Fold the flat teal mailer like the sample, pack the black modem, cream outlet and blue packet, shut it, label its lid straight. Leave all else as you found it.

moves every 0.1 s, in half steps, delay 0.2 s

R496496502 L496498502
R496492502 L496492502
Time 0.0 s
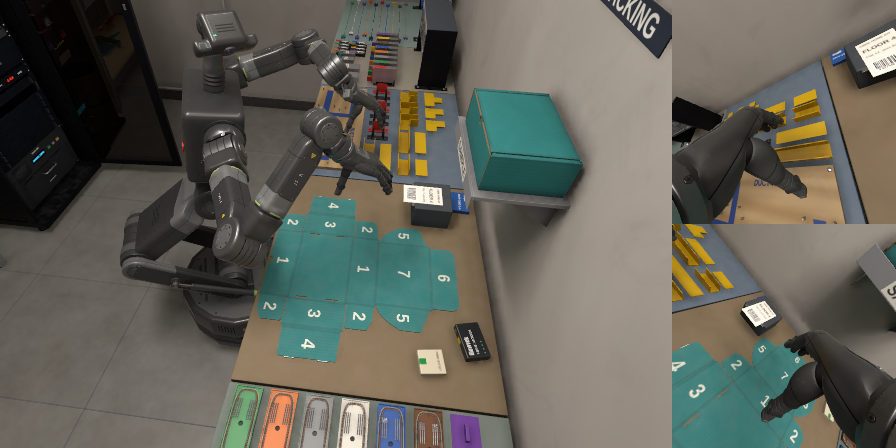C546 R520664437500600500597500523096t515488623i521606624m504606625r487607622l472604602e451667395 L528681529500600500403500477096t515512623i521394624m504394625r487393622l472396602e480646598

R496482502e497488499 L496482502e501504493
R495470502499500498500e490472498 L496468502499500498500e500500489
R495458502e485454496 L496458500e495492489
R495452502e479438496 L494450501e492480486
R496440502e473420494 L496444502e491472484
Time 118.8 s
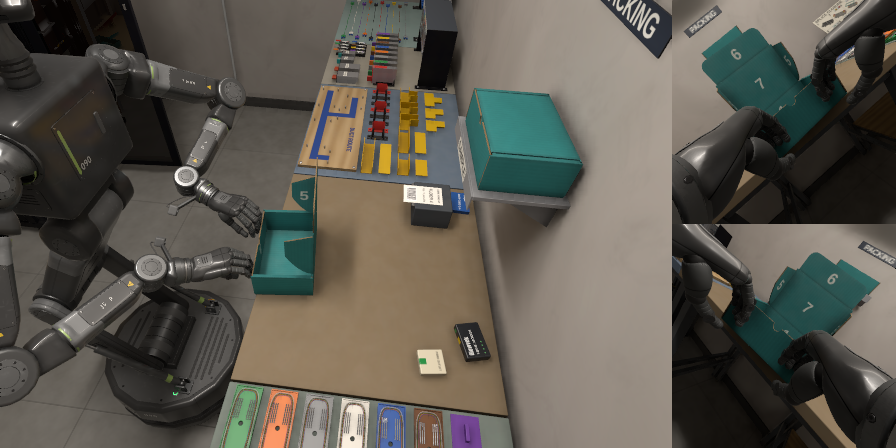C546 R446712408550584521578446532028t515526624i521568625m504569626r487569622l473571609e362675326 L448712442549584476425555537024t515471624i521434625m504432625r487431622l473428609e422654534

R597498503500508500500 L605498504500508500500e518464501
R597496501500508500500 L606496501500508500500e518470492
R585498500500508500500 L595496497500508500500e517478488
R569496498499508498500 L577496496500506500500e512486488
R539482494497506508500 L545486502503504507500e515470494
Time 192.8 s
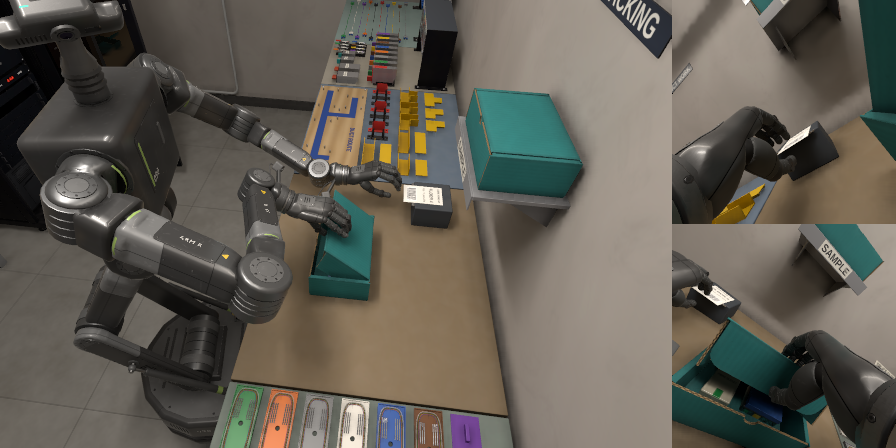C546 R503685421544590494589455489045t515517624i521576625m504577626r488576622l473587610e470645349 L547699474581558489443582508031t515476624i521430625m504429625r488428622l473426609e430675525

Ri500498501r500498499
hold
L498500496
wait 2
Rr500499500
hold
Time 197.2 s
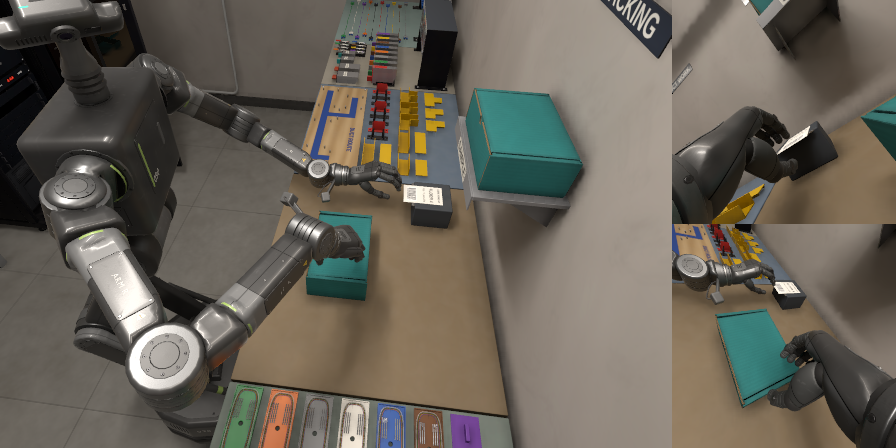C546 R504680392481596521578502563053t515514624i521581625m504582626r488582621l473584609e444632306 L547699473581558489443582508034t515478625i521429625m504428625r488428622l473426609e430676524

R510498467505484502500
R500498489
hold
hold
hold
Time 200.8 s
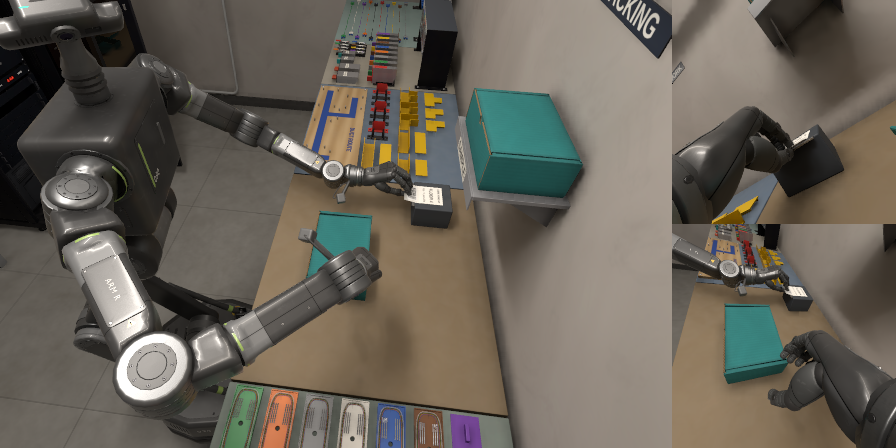C546 R509680381474594523567500574054t515513624i521581625m504581626r488582621l473583609e443633306 L557698472581557489443582508000t515460624i522448625m504448624r487449622l473450609e437675518

L455450507499500494500e477490541
L454436501497500488500i499513495r500501500e478490538
L460424489497500484500e484492527
L470424476497500484500e492496512
L478434470498500486500e503496501
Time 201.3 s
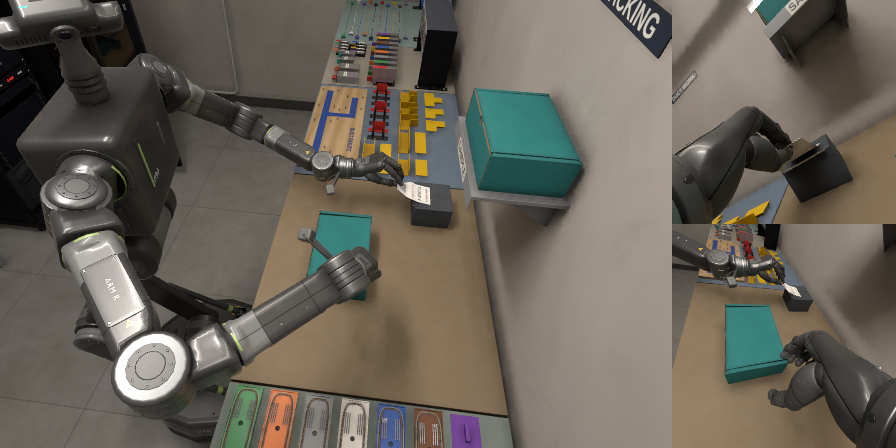C546 R508679381475594523567500574054t515513624i521581625m504581626r488582621l473583609e443633306 L548686472584552489448585507000t516458623i521448626m504447624r488454620l473450609e432673527

L488458477e505498498
hold
L498496501
hold
hold
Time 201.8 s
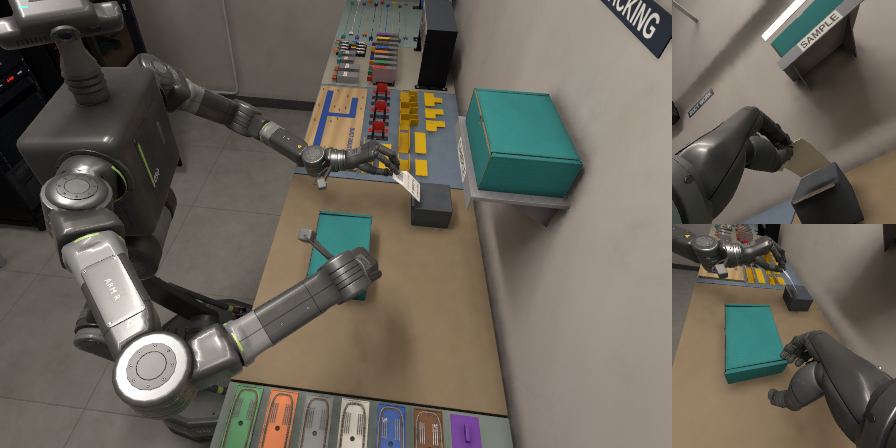C546 R508679381475594523567500574054t515513624i521581625m504581626r488582621l473583609e443633306 L544675467588546489455589506000t516458623i521449626m504447624r488454621l473450609e432672527

hold
hold
L497498503
hold
Lt502485494m500506497r500501500
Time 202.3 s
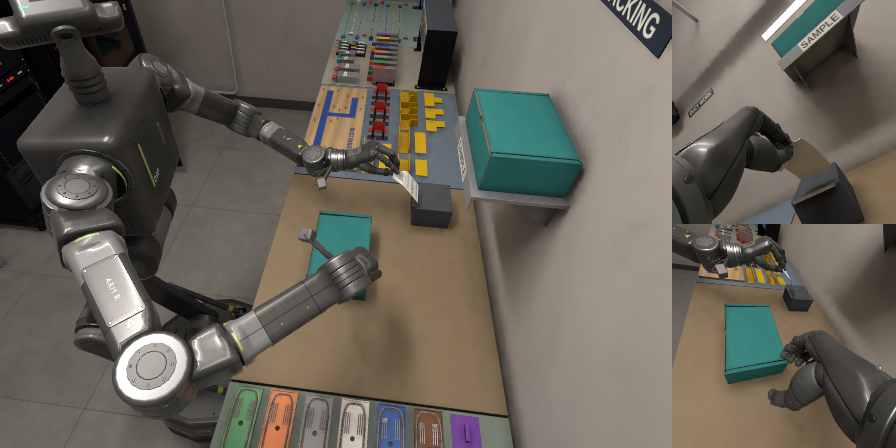C546 R508679381475594523567500574054t515513624i521581625m504581626r488582621l473583609e443633306 L545675467588546488455589506000t516458623i521449626m504447625r488454621l473450609e432672527

hold
hold
L481488471t502488495i499510495m501504497r500499500
L461478441501500502500t501491497i499509497m501504498
L445474419t501492497i499507497m500503498
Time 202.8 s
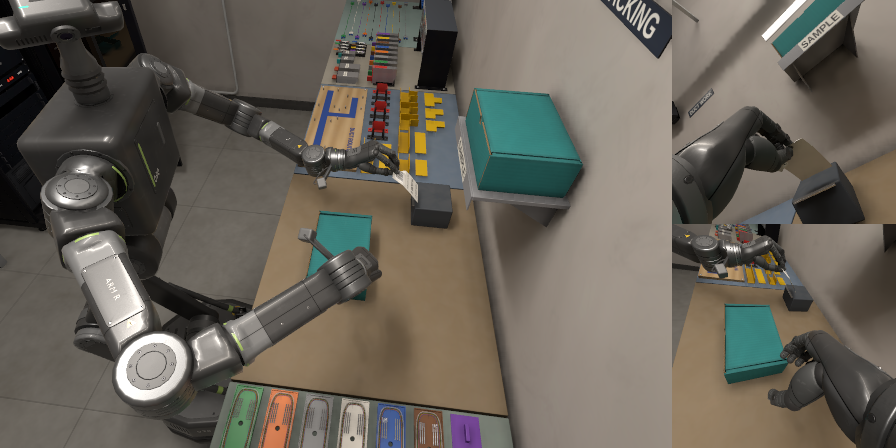C546 R508679381475594523567500574054t515513624i521581625m504581626r488582621l473583609e443633306 L544675467588546489455589506000t516458623i521449626m504447624r487455621l473450609e432673527

L436476415500500504500t501493498e509514472
L429482413t501494498i499506497e507518466
L425486415502500504500m500502499e504524459
L422494418503502503500t501494498i499505498e497526460
L417498421507506501500t501495498e495524463
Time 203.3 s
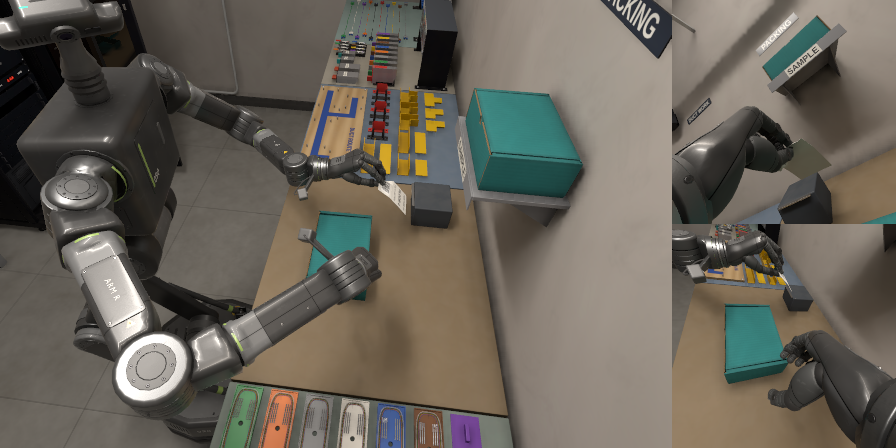C546 R508679381475594523567500574054t515513624i521581625m504581626r488582621l473583609e443633306 L529670446587548489452588506000t516460624i521449625m504448624r487453621l473450609e433677519

L414502429509508500500e490524467
L414504433507508501500e487526466
L424506446506506499500e487524471
L438506459504506500500
L464504479
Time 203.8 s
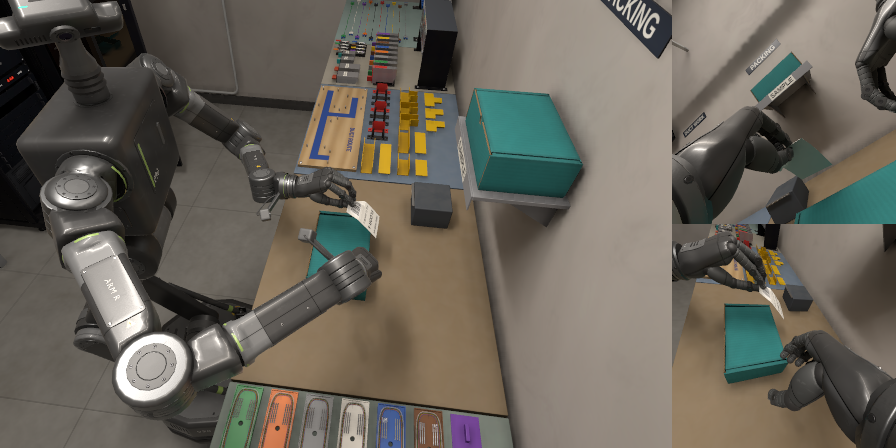C546 R508679381475594523567500574054t515513624i521581625m504581626r488582621l473583609e443633306 L508670426586550487452586514000t516460624i521449625m504447624r487453621l473450609e431684510

hold
hold
hold
hold
R500502511495494493500 L504508498496494500500
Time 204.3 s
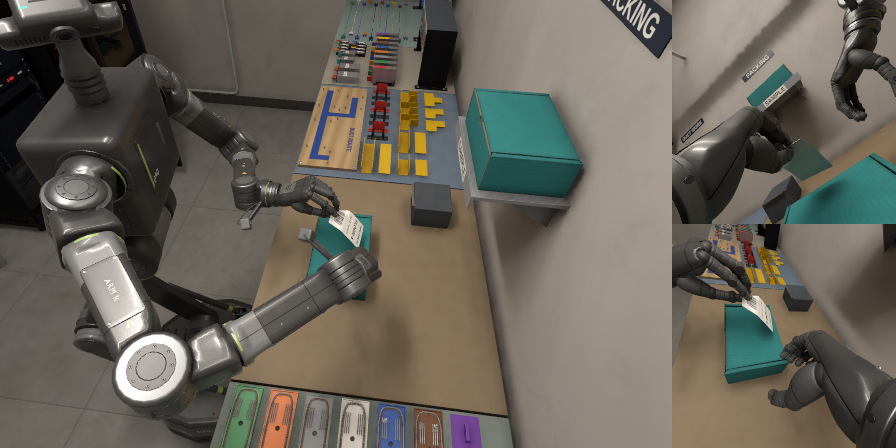C546 R508679381475594523567500574054t515513624i521581625m504581626r488582621l473583609e443633306 L502671422585550486452586516000t516460624i521449625m504447624r487453621l473450609e429685508

R500506520491486489500 L508520494492486501500
R502508530489480485500 L510524493492484501500
R503510531486476482500 L508520494492486501500t500495499
R505512535485474480500 L504520498
R503512536485474480500 L499524503
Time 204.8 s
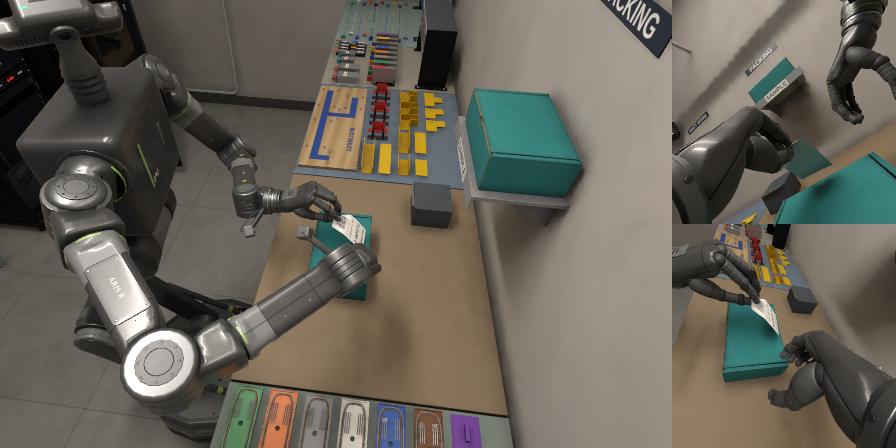C546 R509681384480597515559499581054t515513624i521581625m504581626r488582621l473583609e447634309 L504675421586551491450586508000t516460624i521449625m504447624r487453621l473450609e428689501

R502512534486476482500 L489528505500500504500
R500510530488480483500 L480528504500500509500
R502506523489484485500 L476528504500500511500e489504505
R502504519491486489500 L476528504503500512500
R500502511495492493500 L479528503503500512500
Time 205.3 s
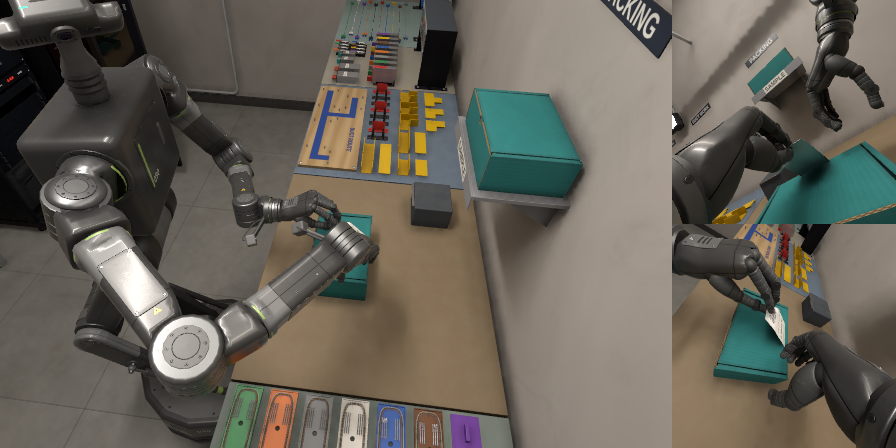C546 R511685392495600500541502591054t515513624i521581625m504581626r488582621l473583609e452635314 L502683421584554492446584505000t515460624i521449625m504447624r487453621l473450609e424690502

R498500505 L482528504501500513500
L485530505501500513500
L487528506500500511500
L493518503501500506500
hold
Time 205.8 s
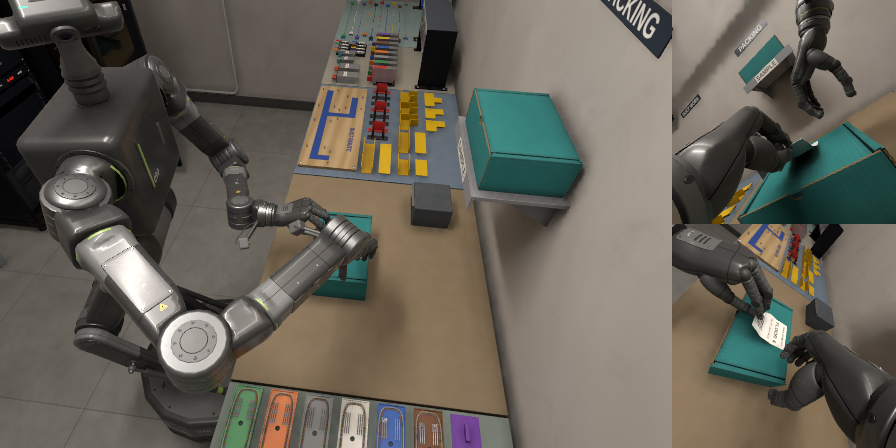C546 R511686393499600497536504593054t515513624i521581625m504581626r488582621l473583609e453635315 L497691422577563493437578507000t515460624i521449625m504447624r487453621l473450609e421692502

hold
hold
L499500503
R499498503
R502498504
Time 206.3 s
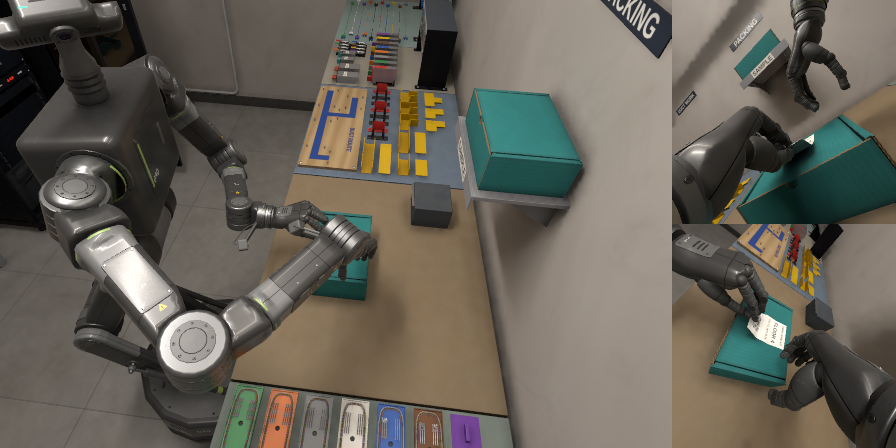C546 R511685393499600497536503593054t515513624i521581625m504581626r488582621l473583609e453635315 L497692422576564493436577507000t515460624i521449625m504447624r487453621l473450609e421692502

hold
R499498503
hold
hold
hold
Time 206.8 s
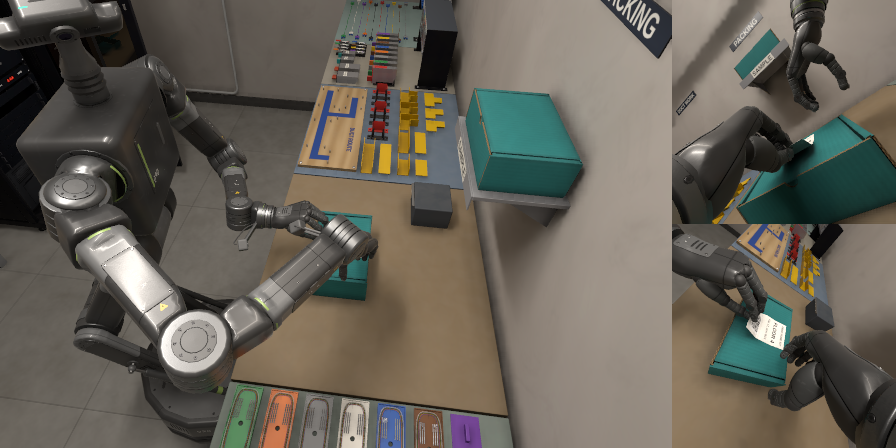C546 R511686393499600497536503593054t515513624i521581625m504581626r488582621l473583609e453635315 L497692422576564493436577507000t515460624i521449625m504447624r487453621l473450609e421692502

R502504525500496500500e513498514
R506512548500494500500e526502530
R508518568500492500500
R509522575500492500500
R509518570500492500500
R507518556499494498500
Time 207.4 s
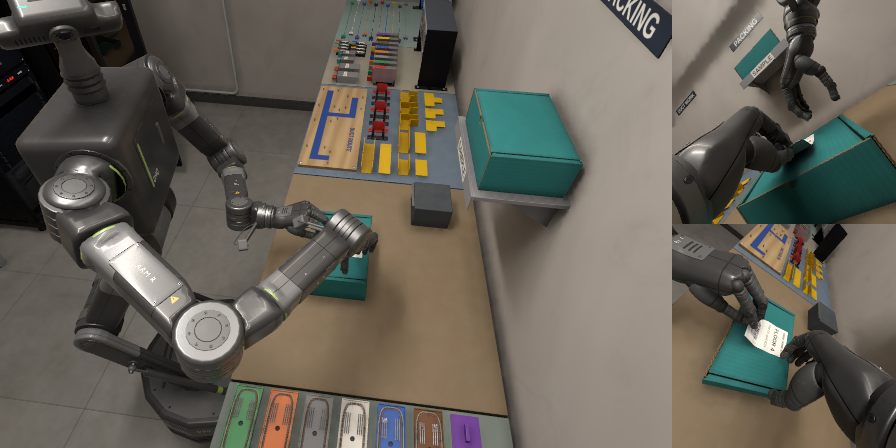C546 R513689403499600497532503595054t515513624i521581625m504581626r488582621l473583609e460637324 L497693422576564493436577507000t516460624i521449625m504447624r487453621l473450609e420692502

R500528535 Li500504498r501502499
R494536516 L500498500501500502500t500497499i500503499
R495530502498500501500 L504494500501500513500t500499500i500501500m500501500r500501500
R498516501 L509490500502500523500t500501500i500499500m500499500r499499500l500499500
R500510500497500503500 L513488501504500533500t500501500m500498500r500498500l500498500e532488484
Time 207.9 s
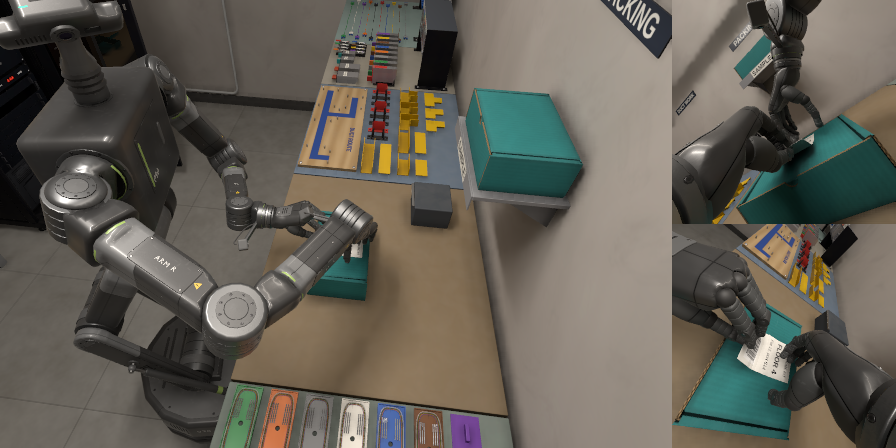C546 R514696413499600496529504596054t515513624i521581625m504581626r488582621l473583609e463641330 L497692422575565494435576507000t516460624i521448625m504448624r488453621l473451609e421692502

R497514499495500504500 L515488500506500539500t500499500i499500500m500499500r500500499l500499500e542484477
L514492498506500543500t499500500i500499500r500499500e542484471
L511496500506500543500t500504500i500496500m500497500r500496500l500497500e537484470
Rm500502501 L502498499505500535500t499512500i500489500m500490501r500486501l500489500e528488474
L492498501502500525500t499515499i500488500m500489501l499487500
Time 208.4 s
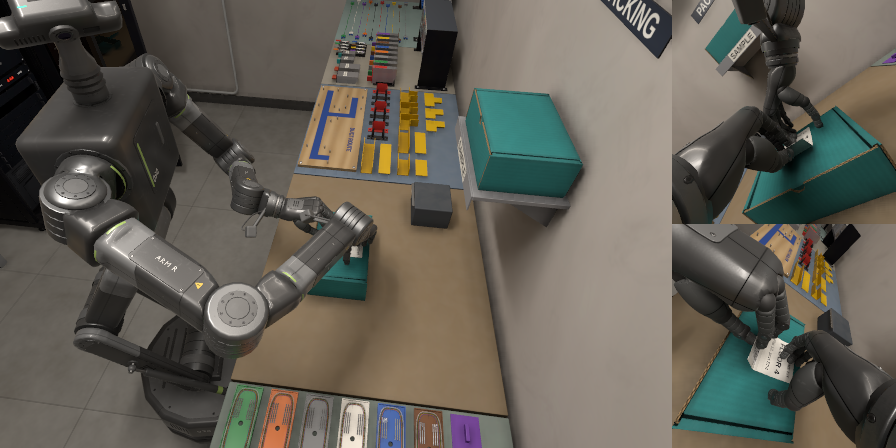C546 R514697413498600496529505596052t515513624i521580625m504580624r488582621l473583609e463641331 L499691422551586497414551510000t515461624i521447625m504446624r487451621l473449609e430688496

Ri500502501m500502502 L482498504t499513499r500491500l498488500
L476496506r500494500l500492500
L472500506t500499500
Rm500503502 L471500504t501495501r500497500
Ri500503500 L482500504
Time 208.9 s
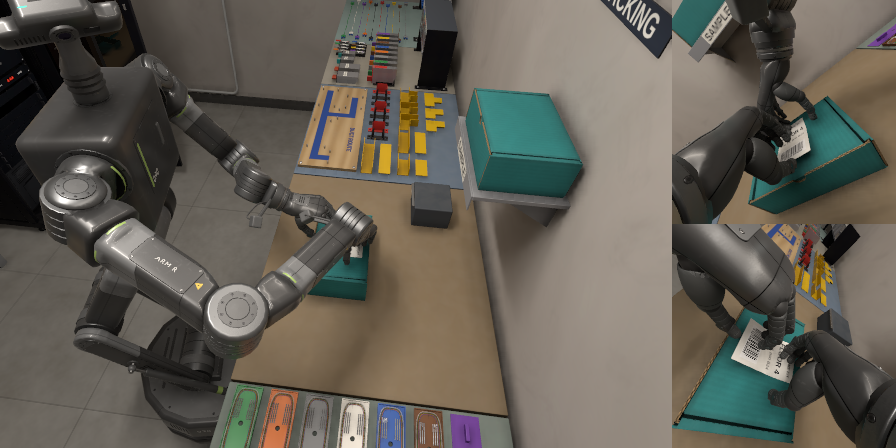C546 R514697413498600496529504596052t515513624i521580626m504580625r488582621l473583609e463641331 L495691422537593498408537510028t514478623i521435625m504435625r487436621l472433609e430688494

hold
Lt500499500
hold
Rm500504502
L501498502
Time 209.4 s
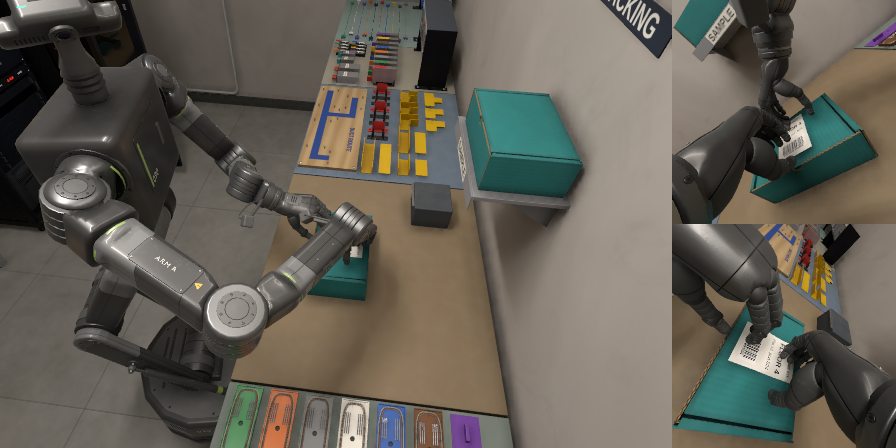C546 R514696413499600496529504596053t515513624i521581626m504580625r488582621l473583609e463641331 L492692422538593498408538510023t515472624i521434625m504435625r487434621l473432609e429689495

hold
L503498501
hold
Rm500505502
Ri500502499
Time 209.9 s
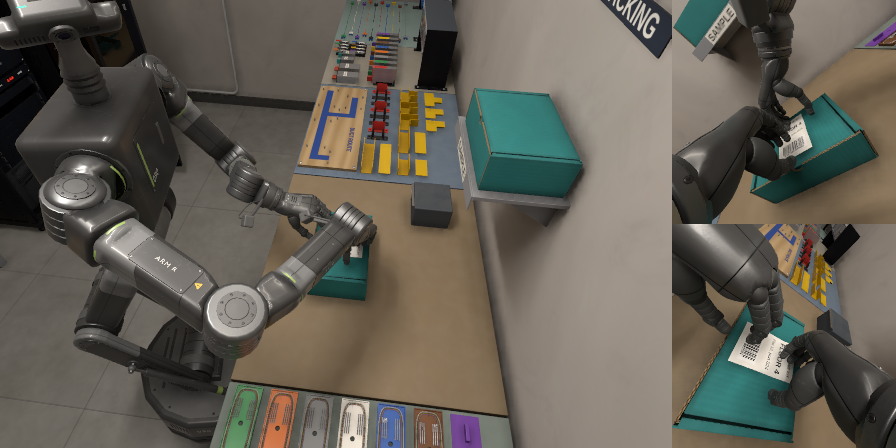C546 R514696413499600496529504596053t515513624i521581626m504580625r488582621l473583609e463641331 L492691422538593498408538510023t515472624i521434625m504435625r487434621l473432609e429689495

hold
Ri500501500
R497506499496500502500i500499500m499505502 L505492522500500511500t500502500i500497500m500497500r500497500l500497500
R495490498500500500500i500498500 L514478557502502530500e526478528
R481482502502500499500i500498500m500505502 L524468588501502541500t500505500i500495500m500494500r500495500l500495500e537466540
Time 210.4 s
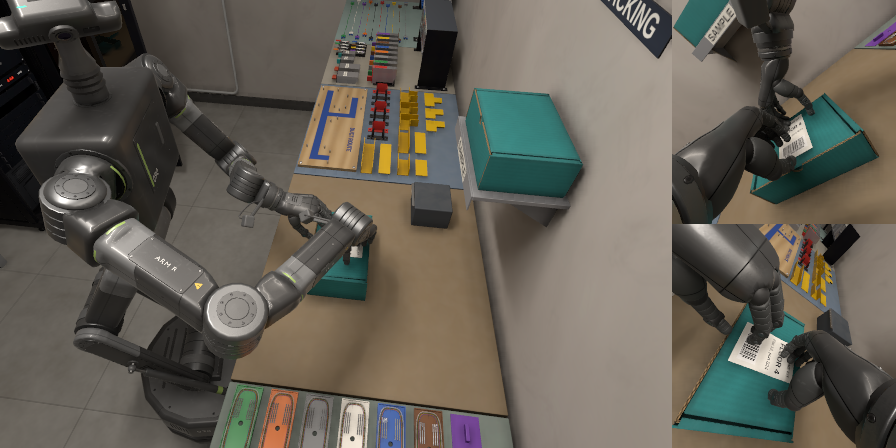C546 R514696413499600496529504596054t515513624i521583625m504580625r488582621l473583609e463641331 L492691422537593498408537510023t515472624i521434625m504435625r487434621l473432609e430689495

R459482507 L528464599502502545500
R451494508m501497499e489494481 L531468600503502542500t500505500i500496500m500496500r500496500l500496500
R461508506m500496498e493496488 L538468597504502538500t500505500i500495500m500496500r500496500l500496500
R481514502498500501500 L538472595503502531500t500505500i500495500m500496500r500495500l500495500
R494514501 L532476597503502523500t500506500i500494500m500494500r500494500l500494500
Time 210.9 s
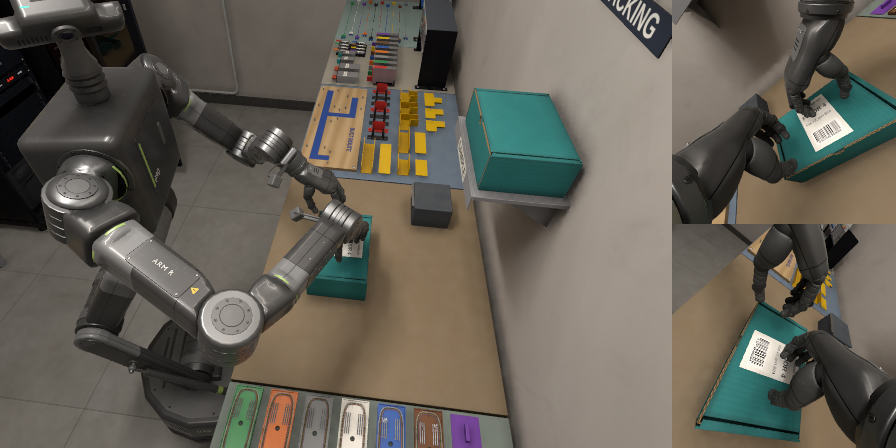C546 R507695414499600497529503596054t515513624i521581625m504583626r488582621l473583609e461639326 L498685445503600500401503512036t515479624i521428625m504427625r487427621l473425609e439679505

R496502502498500501500 L522480600501502508500t500504500
R494486501500500500500 L514482601500504496500t500506500i500494500m500494500r500494500l500494500
R477480503 L507484600499506487500t500504500i500497500m500497500r500496500l500497500
R455482507 L503484595497506484500t500507500i500494500m500493500r500493500l500494500
R450494507 L499486597497506484500t500504500i500497500m501497500r500497500l500497500
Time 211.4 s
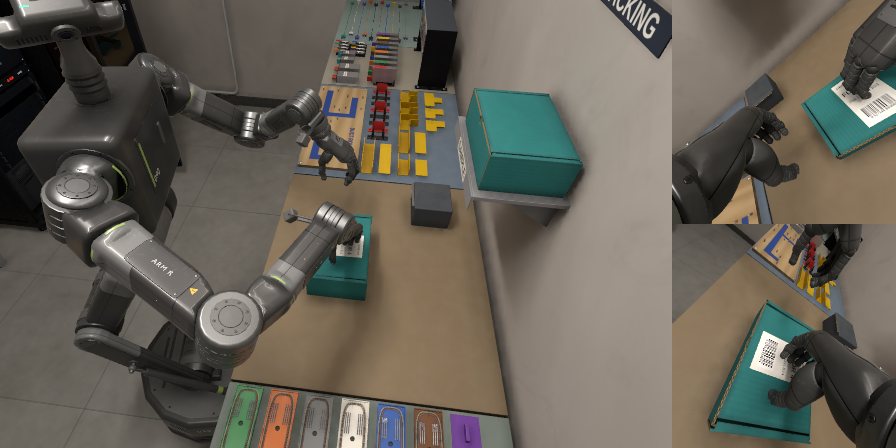C546 R505695414499600496529504596053t515513624i521581625m504581625r488582621l473583609e460639326 L505679470492600501401492515052t515487624i521419625m503419625r487419621l473416610e437674520

R464510503 L496488596497504484500t500508500i500493500m501493500r500493500l500494499
R481518502 L495490588498504486500t500503500i500497500m500497500r500497500l500498499
R492516501498500501500 L492492571497504488500t500506500i500494500m500494500r500494500l500495498
R498508501 L494494546499504492500
L494498522l500499500
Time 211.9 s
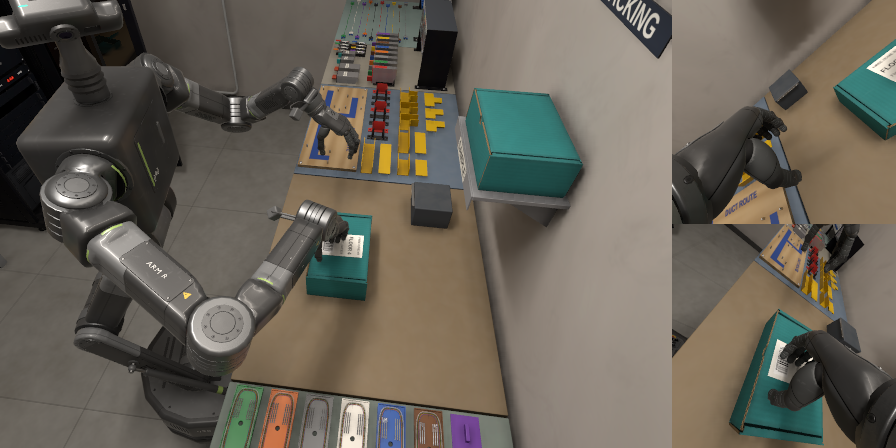C546 R496697415499600496529504596053t515513624i521581625m504581625r488582621l473583609e458640324 L505677494506600499402506520068t515495624i521412625m504412625r487411621l473410609e422672535

L497498503
Li500499500m500499500l500499500
hold
hold
Rm500501501
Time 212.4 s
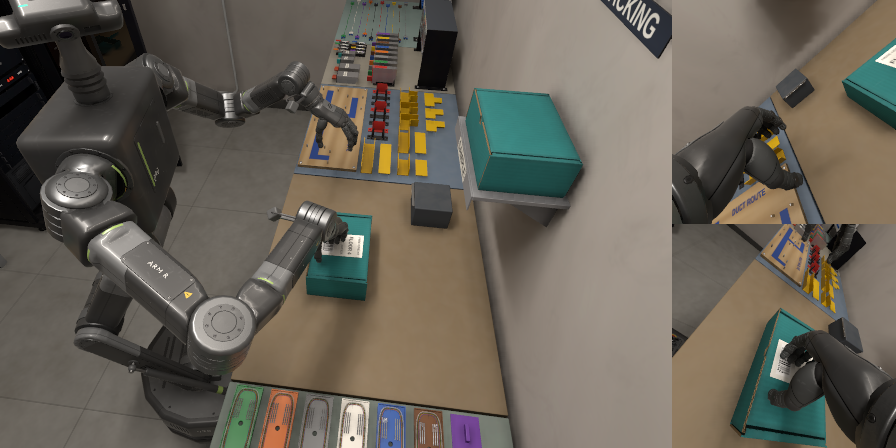C546 R496697415499600496529504596053t515513624i521581625m504581625r488582621l473583609e458640324 L505676498509600498403509521075t515498624i521408625m504408625r487407622l473407608e419672537

L497500497
hold
L497500497
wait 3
R498470496500504500500
R498442495502510499500t500497500i500503500m500504501r500502500l500502500
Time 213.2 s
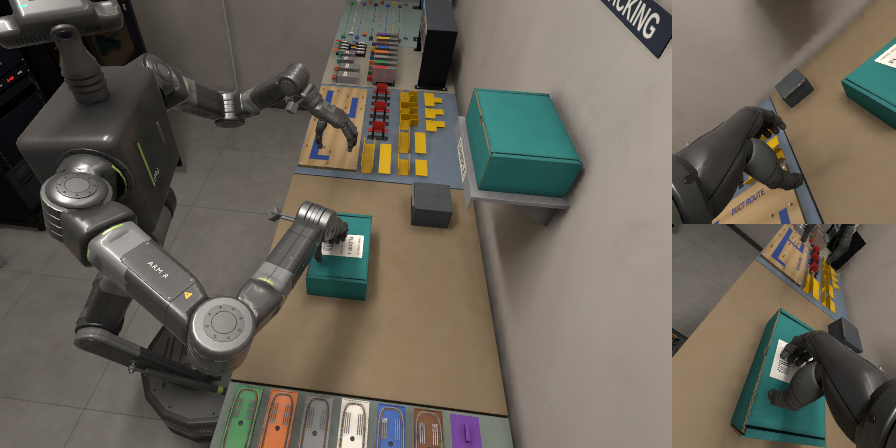C546 R496697415499600496529504596053t515513624i521581625m504581625r488582621l473583609e458640324 L504677498508600498403509521076t515498624i521408625m504408625r487407622l473406607e419672537

R501432487505526496500m500503500
R499444474505544496500l500502500
R501456453505554496500t500497500i500503500m500502499r500503500
R505462437505556496500l500503500e461478452
R507468416505554496500t500496500i500503500m500503500r500504500l501501500
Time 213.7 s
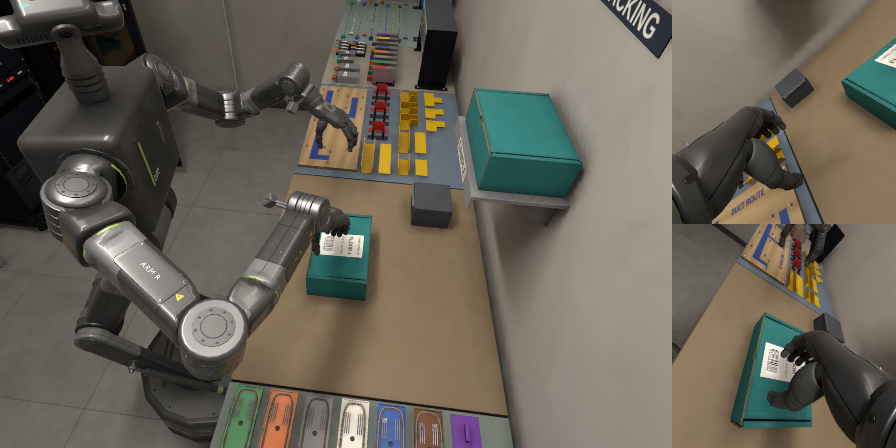C546 R497685412501600499550501587059t515510624i521584625m504584626r488584621l472586609e455636317 L504677498508600498403509521076t515498624i521408625m504408625r487407622l473406607e419672537

R506472405505552496500t500498500r500502500l500503500
R507480396503548497500t500497500i500503500m500503500r500503500l500503499
R509484396503544497500
R509488396503538497500t500497500i500503500m500503500r500503500l500502499
R509490396503536497500
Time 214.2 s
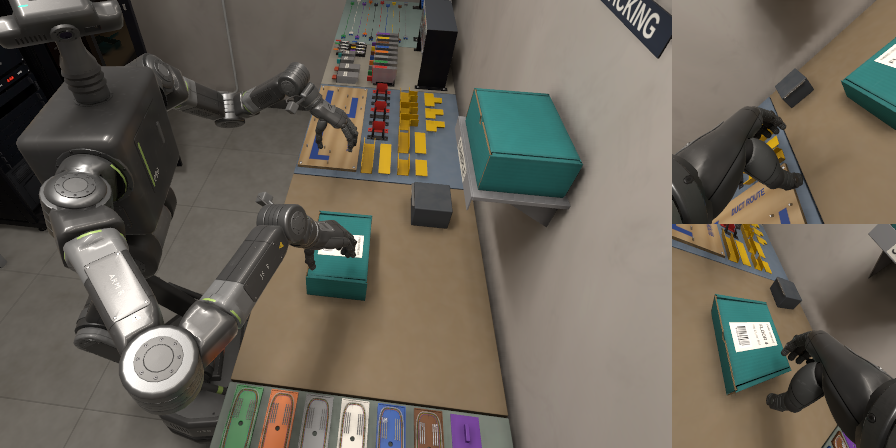C546 R499678389504600501583496555068t515506624i521588625m504588625r488589622l473590609e439631303 L504676498508600498403509521076t515498624i521408625m504408625r487407622l473406607e419672537

R509492397501534497500t500497500i500502500m500502500r500502500l499506498
R508494400501530497500i500502500m500502500r500502500
R508498414501524497500t500498500
R505498432501520497500
R503498462
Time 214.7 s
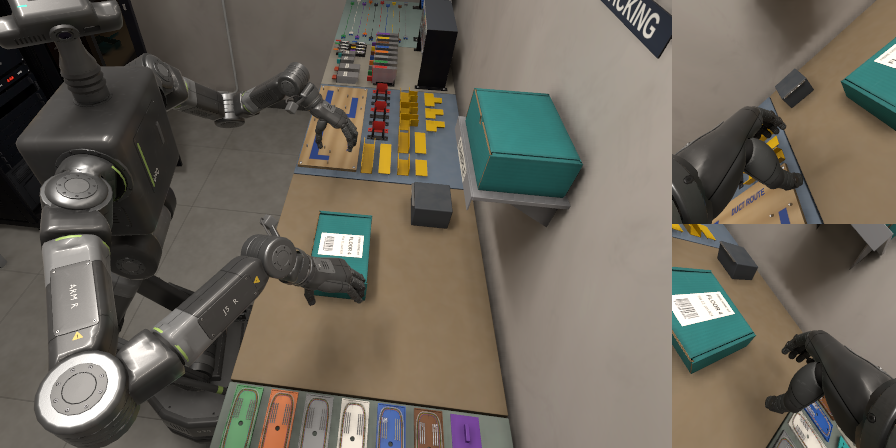C546 R502676362508600502596492528074t515502624i521591625m504592625r488592622l472593608e422627294 L504676498509600498403509521076t515498624i521408625m504408625r487407622l473406607e419672537

R501498487
hold
hold
hold
hold
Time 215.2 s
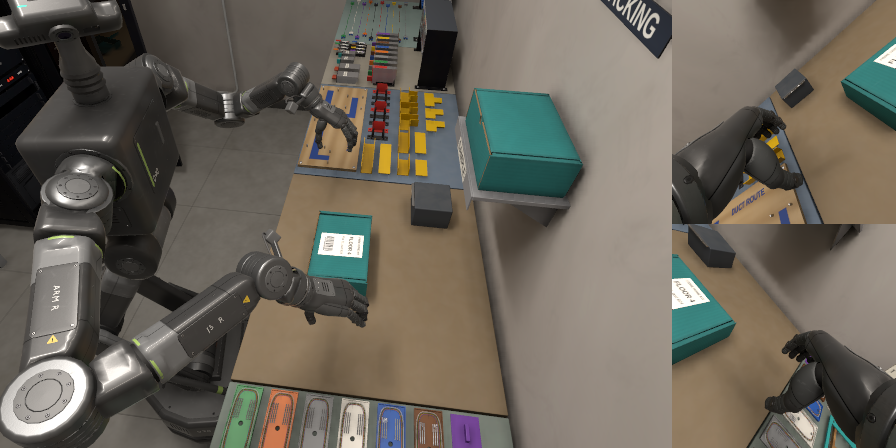C546 R503676355509600502597491521076t515502624i521592625m504592625r488592622l472594608e419626293 L504676498509600498403509521076t515498624i521408625m504408625r487407622l473406607e419672537

hold
hold
hold
hold
hold
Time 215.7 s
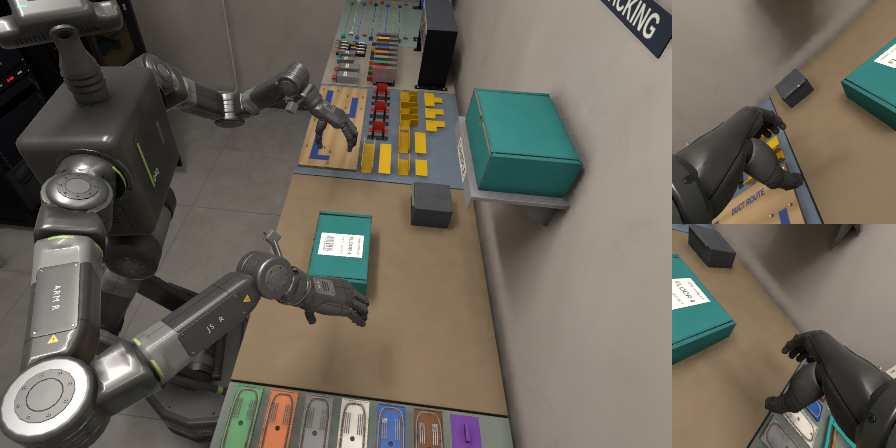C546 R503676355509600502597491521076t515502624i521592625m504592625r488592622l472594608e419626293 L504676498509600498403509521076t515498624i521408625m504408625r487407622l473406607e419672537

hold
hold
hold
hold
hold
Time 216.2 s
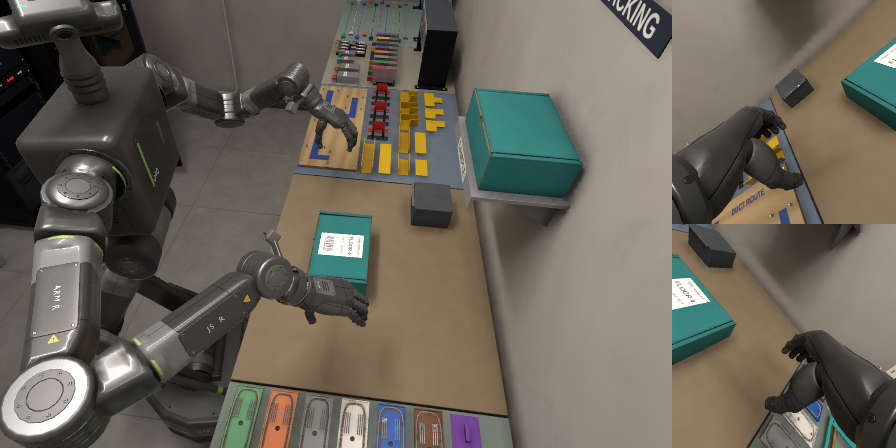C546 R503676355509600502597491522076t515502624i521592625m504592625r488592622l472594608e419626293 L504676498509600498403509521076t515498624i521408625m504408625r487407622l473406607e419672537

done
